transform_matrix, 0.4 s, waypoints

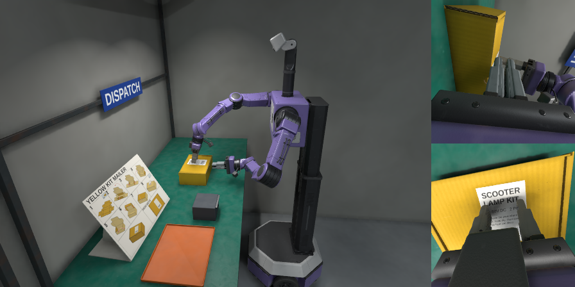R 597 57 99, 21 0 -98, 1 -100 0, 44. L 458 143 105, 100 -3 -9, 9 -1 100, 7. Base. Camera 241 1463 797, 14 -91 -38, -99 -14 -3
right matrix: 0.978 0.005 0.210 0.597 0.006 -1.000 -0.001 0.057 0.210 0.002 -0.978 0.099; gripper: 0.044
left matrix: 0.030 0.092 0.995 0.458 1.000 -0.006 -0.030 0.143 0.003 0.996 -0.093 0.105; gripper: 0.007
base: 0.000 0.000 0.000

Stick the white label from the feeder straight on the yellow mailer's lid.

right matrix: 0.979 0.005 0.205 0.593 0.005 -1.000 -0.001 0.057 0.205 0.002 -0.979 0.096
left matrix: -0.003 0.174 0.985 0.450 1.000 -0.001 0.003 0.226 0.002 0.985 -0.174 0.110; gripper: 0.008
